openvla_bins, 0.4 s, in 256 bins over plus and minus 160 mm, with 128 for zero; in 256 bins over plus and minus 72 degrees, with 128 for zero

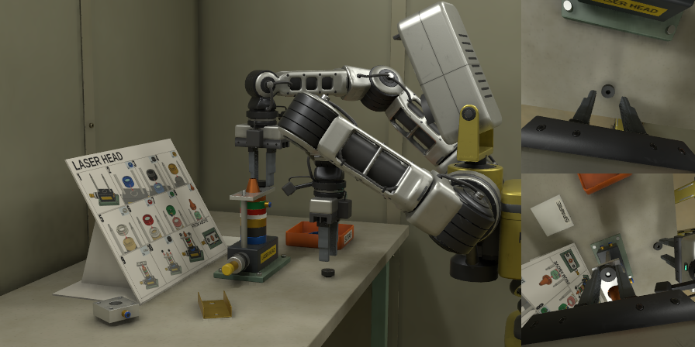R 3 14 1653, 0 99 15, 89 7 -46, 27. L 141 164 1568, 0 99 15, 39 -14 91, 42. Base. Camera 441, 0 -99 -14

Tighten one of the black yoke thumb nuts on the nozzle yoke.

128 128 128 128 129 128 1 128 128 128 128 128 128 98 128 128 128
